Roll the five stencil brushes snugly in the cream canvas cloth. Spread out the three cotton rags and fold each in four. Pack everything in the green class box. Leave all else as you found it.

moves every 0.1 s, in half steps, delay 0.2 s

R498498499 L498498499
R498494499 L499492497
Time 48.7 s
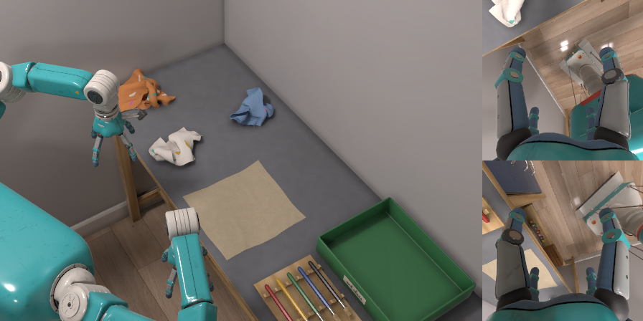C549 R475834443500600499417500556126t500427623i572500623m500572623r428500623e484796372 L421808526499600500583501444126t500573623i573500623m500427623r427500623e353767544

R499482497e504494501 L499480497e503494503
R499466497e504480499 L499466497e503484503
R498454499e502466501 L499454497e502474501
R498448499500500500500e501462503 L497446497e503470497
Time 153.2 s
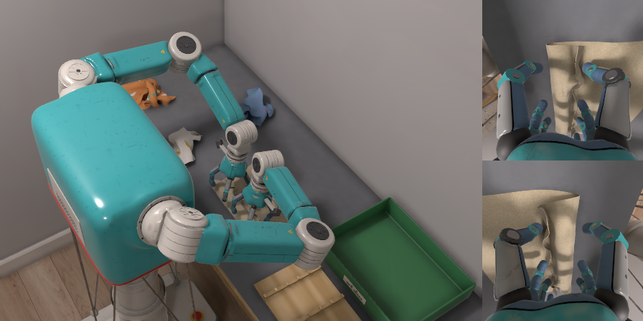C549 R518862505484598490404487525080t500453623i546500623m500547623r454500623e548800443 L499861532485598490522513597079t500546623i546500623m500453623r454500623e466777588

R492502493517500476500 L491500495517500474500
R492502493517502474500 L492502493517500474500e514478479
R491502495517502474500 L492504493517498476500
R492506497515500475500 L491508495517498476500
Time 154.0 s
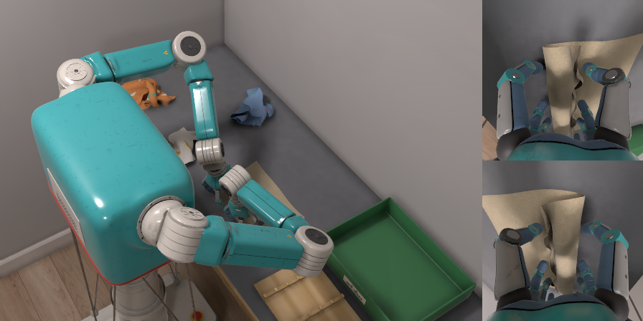C549 R516864504520597513405517525080t500453623i546500623m500547623r453500623e547803439 L497863531521597514521482596080t500546623i546500623m500453623r454500623e470772582

hold
L498498499
hold
hold
hold
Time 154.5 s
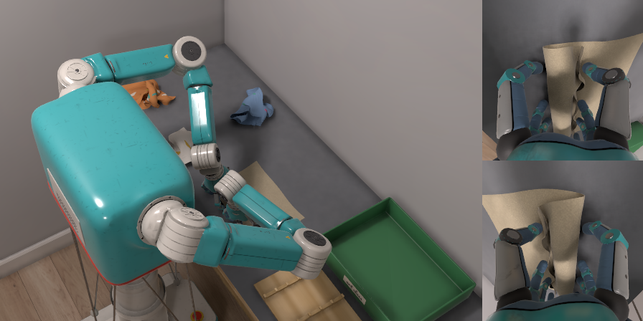C549 R516866503524596516405520525080t500453623i546500623m500547623r453500623e546805439 L497865531525596516520479596080t500546623i546500623m500453623r454500623e469776582

R498498499t500509500i492500500m500492500r508500500 Lt500492500i492500500m500508500r509500500e496510505
Rt500512500i488500500m500488500r512500500 Lt500488500i488500500m500512500r512500500
R498500499t500512500i488500500m500488500r512500500 Lt500488500i488500500m500512500r512500500e492520510
R498500499499500502500t500512500i488500500m500488500r512500500 L501500498499500502500t500488500i488500500m500512500r512500500
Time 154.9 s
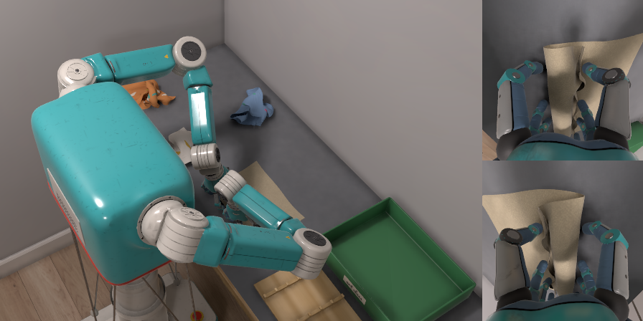C549 R516866503524596516405520525077t500455623i545500623m500545623r455500623e546804439 L497865531525596516520479596077t500545623i545500623m500455623r455500623e469776582

Rt500512500i488500500m500487500r512500500 Lt500488500i487500500m500512500r512500500e493520508
Rt500511500i488500500m500487500r512500500 Lt500489500i488500500m500513500r512500500
R501498498t500503499i494500498m500494498r505500499 L498498499498500499500t500495498i492500497m500507498r506500498e490520509
R501498498499500502500t500508497i487500496m500487495r512500496 L498498499497500501500t500490496i485500494m500513495r513500495e490520511
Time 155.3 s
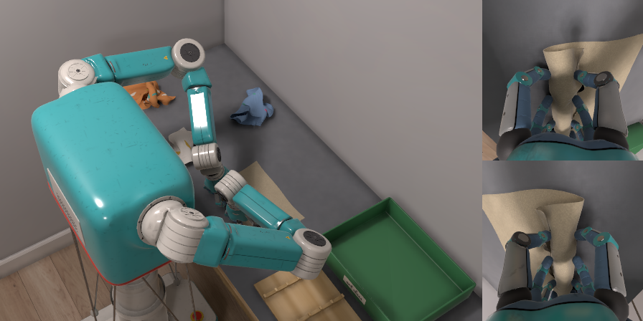C549 R515866504523596515405519525047t500471623i531500624m500531624r469500623e546805439 L497865531524596516521479596047t500529623i531500624m500469623r470500623e468780584

R500500500t500513495i482500493m500481492r517500493 L498500499t500487495i481500492m500518492r518500493e494514506
Li485500494m500515494r515500494e497506501
R498500499 L498500499i489500496m500509497r511500496
R499500497497500501500t500507497m500490496 L498500499499500502500t500497500i495500499m500504500r505500499
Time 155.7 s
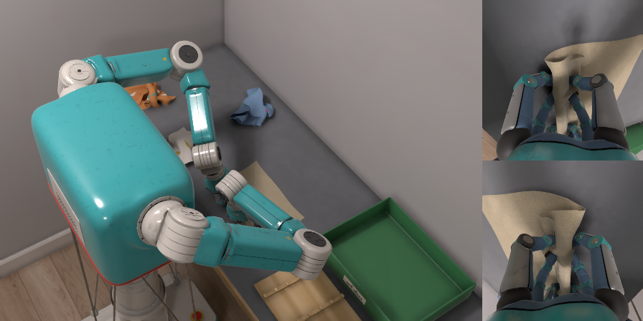C549 R516866503522596515405518525026t500480621i519500621m500519621r481500621e546805439 L497865531523596514521481596023t500519621i519500620m500482620r481500620e466783586

Rt500505499i494500498m500493498r507500498 Lt500496499m500504499r506500498
R500500500i493500498 L500502500499500502500i494500498m500505499
Li495500499m500504499r506500499
Rt500504499i495500499m500494499r506500498 Lt500498500i497500500m500501500r503500500
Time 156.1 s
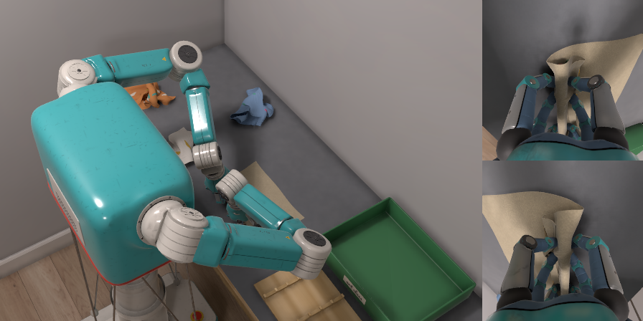C549 R515867503522597514405518525021t500482621i517500620m500517620r482500621e546805439 L497865530522596514521481596021t500518622i517500621m500483620r482500621e466783586

Rt500503499i497500499m500496499r504500499 Lt500499500i499500500m500500501r502500500
Rt500502500i499500500m500498500r502500500 Li499500500m500499501r501500500
Rt500501500m500499500r501500500 Lt500499500i500500501m500499501
Ri500500501m500500501r500500501 Lt500500501m500499500r500500501
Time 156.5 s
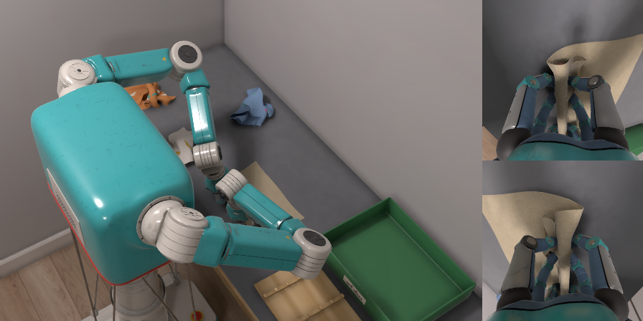C549 R515866503522597514405518525022t500482622i517500621m500517621r482500621e546804439 L497865530522597514521481596022t500518622i518500622m500483621r481500622e466783586

Rt500501500i501500500 Lm500499500
Rt500500501i501500500m500500501r499500500
Lm500499501
Ri500500501
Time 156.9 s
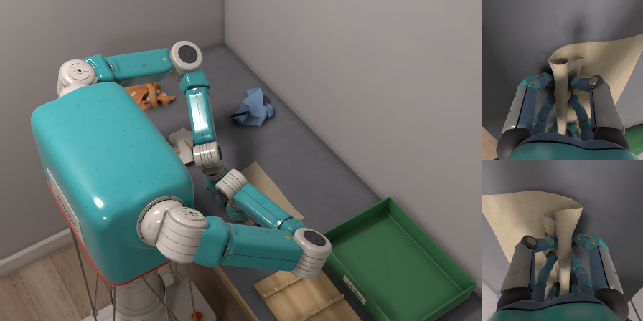C549 R515866503522597514405518525024t500482622i518500622m500519622r481500623e546804439 L497865531522597514521481596024t500518623i519500623m500481622r481500623e466783586

hold
Rr499500501
hold
hold
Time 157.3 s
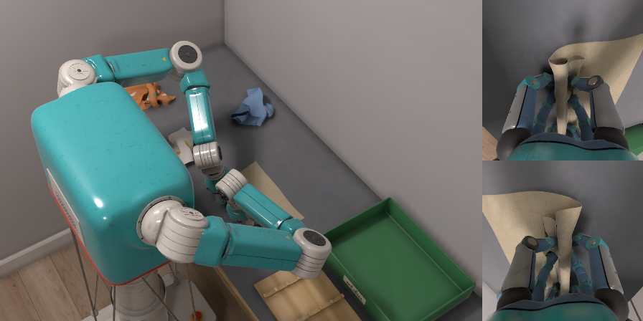C549 R515866503522597514405518525024t500482623i519500623m500519623r480500623e546804439 L497865531522596514521481596025t500519623i519500623m500480623r481500623e466783586

Rr501500500
Li499500500
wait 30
R504496501499502504500 L503496503499500504500
R508492503497502508500 L507490505496500505500
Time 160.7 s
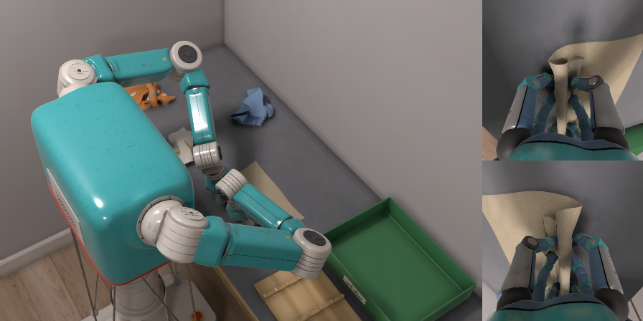C549 R515866503522597514405518525024t500482623i519500623m500519623r481500623e546804439 L497865531522597514521481596025t500519623i519500623m500480623r481500623e466783586

R509488505495500507500 L509488505496500505500
R509484505496498505500t500501500 L509484505496500505500
R506482506496500505500 L508484507495500507500
R506484506495500507500i499500500 L508484507495500507500t500499500
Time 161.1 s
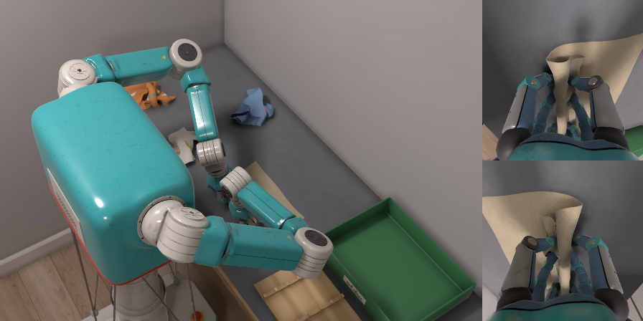C549 R517865504518598512404515525025t500481623i519500623m500520623r481500623e547803439 L498864531519597512521484596025t500519623i519500623m500480623r481500623e466782587

R509486505495500509500 L509486505495500507500
R509486505495500507500 L509486505495500507500m500501500
R509486505495500507500r501500500 L509484505494500506500
R509486505495500509500 L511484506494500506500
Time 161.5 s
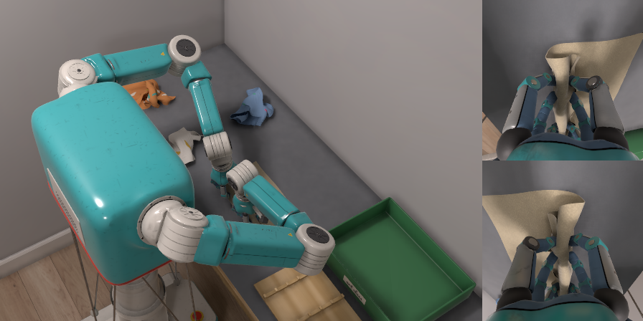C549 R518862505513599509404511525023t500482623i519500623m500519623r481500623e548801440 L500861533514599509522488597024t500518623i518500623m500480623r481500623e465780588

R511486506495500509500m500499500 L510486508495500509500
R509486505495500507500e506484508 L509486505495500509500
R509486505495498507500 L509486505495500507500
R509486505494500506500t500501500i499500500 L508486507495500507500
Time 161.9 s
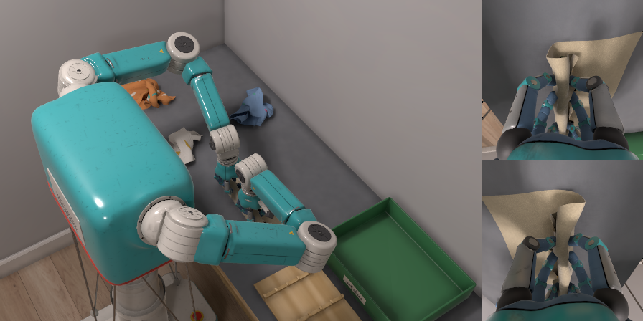C549 R521860507507600505403506525023t500482623i518500623m500519623r482500623e549799440 L502859534508600505523494597024t500518623i518500623m500481623r481500623e464779590

R509486505495500509500 L508486507495500507500
R506486506495500507500 L507486505495500507500
Rm500499500
R500496500r501500500 L500496500499500502500
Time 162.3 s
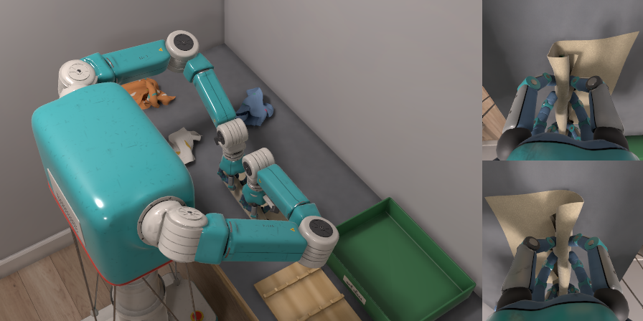C549 R523857508501600501403501524022t500482623i518500623m500518623r482500623e550796442 L504856535503600501523498597024t500518623i518500623m500481623r481500623e464778591

hold
hold
Ri499500500
R500498500499500502500t500501500 L500498500499500502500
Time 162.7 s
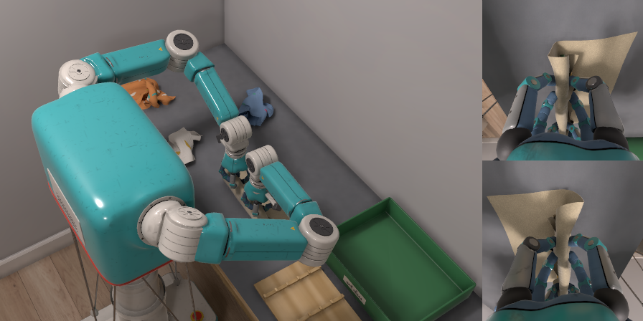C549 R523857508500600500403500524022t500483623i518500623m500518623r482500623e550795442 L504855536500600500523500597024t500518623i518500623m500481623r481500623e464778591

R503500503494500511500 L505498504495500509500
R509500505488500517500m500498499 L508500507488500515500
R512500508486498521500r501500500 L512502508485500520500
R511502510486498521500 L512502508486502523500
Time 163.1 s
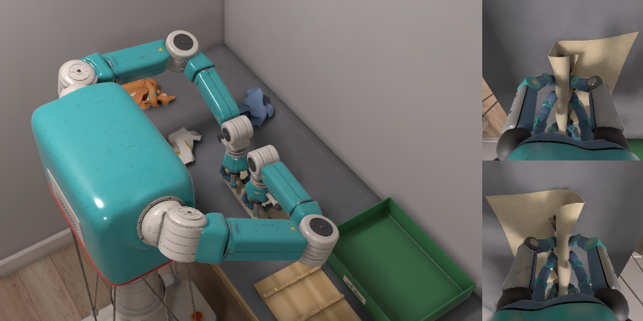C549 R524857508497600498403497524021t500483623i517500623m500518623r482500623e550795443 L505856536498600498523502597024t500518623i518500623m500481623r481500623e464779591

R510504508486500521500 L513502506486502521500
R510504508486500521500i499500500 L510504508486500521500
R510506508486500521500 L510506508486500521500
R510508508487500519500 L510508508487500519500
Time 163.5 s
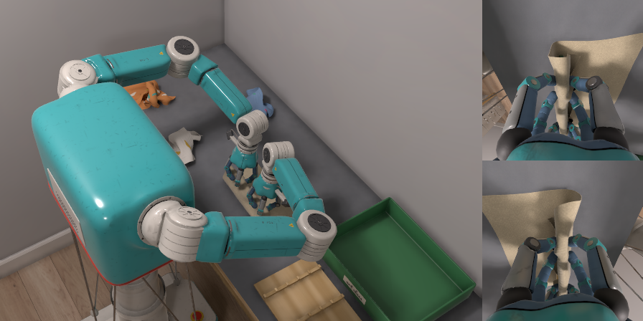C549 R526858510481597488404484525020t500483623i517500623m500517623r483500623e549796447 L507856538482598488522516596024t500518623i518500623m500481623r481500623e464783589

R511508506487500519500t500501500 L512510508489500519500
R511508506487498519500 L510510508489500519500
R511508506486498521500 L509510505487500519500
R509510505485500520500m500499500r501500500 L509510505486500521500
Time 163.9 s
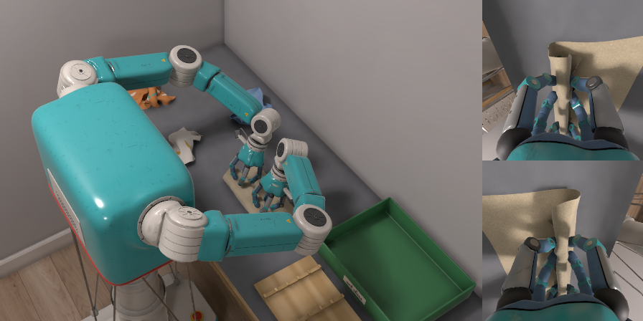C549 R528860511466592479408473527019t500484623i516500623m500517623r483500623e546798452 L510858539467592478518529594024t500518623i518500623m500481623r481500623e466788584

R506512506485500520500 L507512505486500521500
R505512504486500521500 L505512504486500521500
R503512503488500517500i499500500m500499500 L503512503490500518500
R502512501488500515500 L500506500492500512500
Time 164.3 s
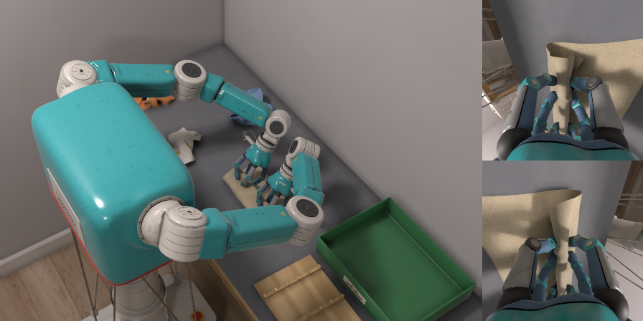C549 R530862513453583469413461531019t500484623i516500623m500516623r484500623e542800460 L511861540454583469513541590024t500518623i518500623m500481623r481500623e470793573

R500508500492500512500
Rt500501500 L497498501
R500498500499500502500m500499500 L499498502502500501500t500499500
hold
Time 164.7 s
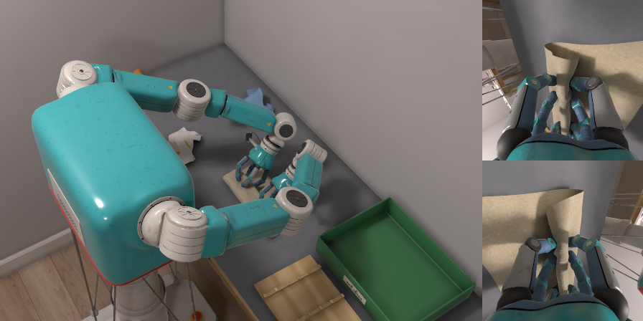C549 R530865513443573463418454534018t500484623i516500623m500516623r484500623e537802469 L512863540446576464509548587023t500518623i518500623m500481623r481500623e472797559

Ri499500500r501500500
Rm500499500 Li499500500m500501500r501500500
hold
Rt500501500
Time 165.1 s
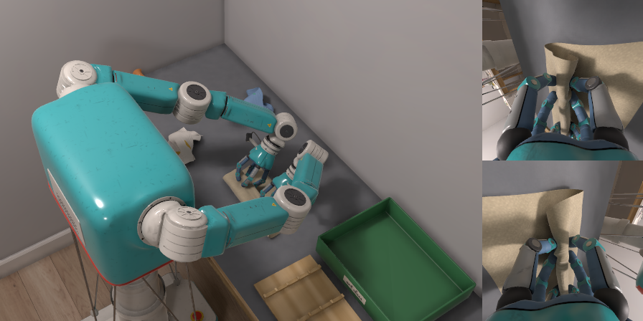C549 R531865513442573463419453534017t500485623i515500623m500516623r484500623e536802469 L512863541446576464509547588023t500517623i518500623m500481623r481500623e473797557

Rm500498500
Lt500499500
Rt500501499i499500499r501500500
Li499500500r501500500
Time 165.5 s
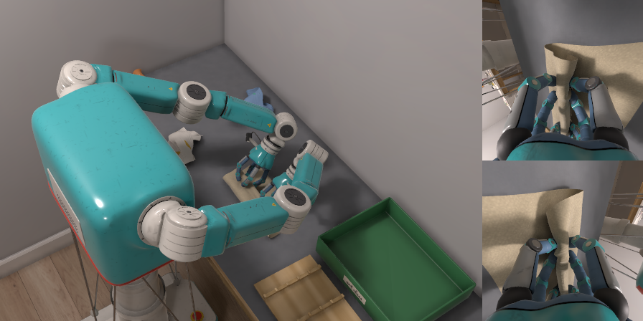C549 R531865513442573463419453534016t500486624i515500623m500515623r485500623e536802469 L512863541446576464509547588022t500517623i518500623m500482623r482500623e473797557

Lm500501500
Ri499500500m500499499
R498498499501500498500 L498498499
R498500499505498493500 L498502499501500496500i499500500
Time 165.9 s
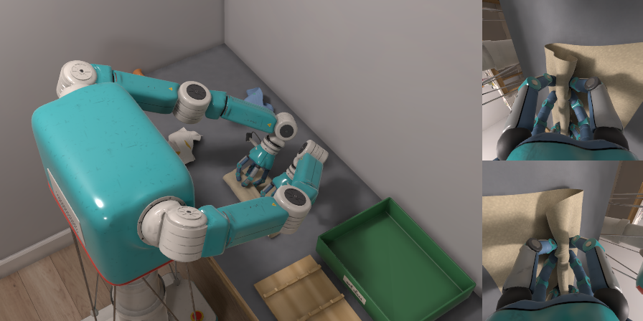C549 R531865513442573463419453534015t500486623i514500623m500515624r485500623e536802469 L512863541446576464509547588021t500517623i517500623m500482623r482500623e473797557

R496502499508498490500 L499504497505500493500
R496502501508500488500 L498504499505500491500t500499500r501500500
R496502501508500488500 L498504499505500491500
R496504501506500487500 L498506499505500491500
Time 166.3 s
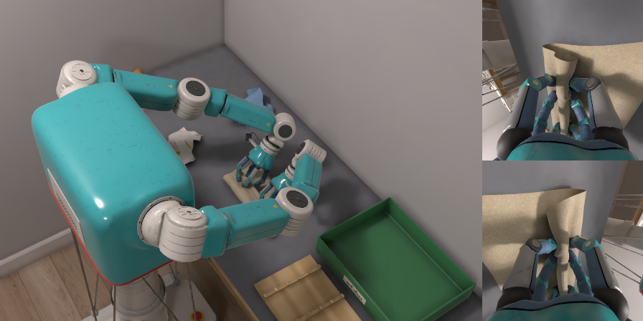C549 R530865513446576465417455532015t500486623i514500623m500514623r486500623e538802467 L512864541448578465510546588020t500516623i517500623m500483623r482500623e472796562

R496504501506500489500 L496506499505498493500i499500500m500501500
R496504499 L496506499
L498504499501500498500
Lr501500500
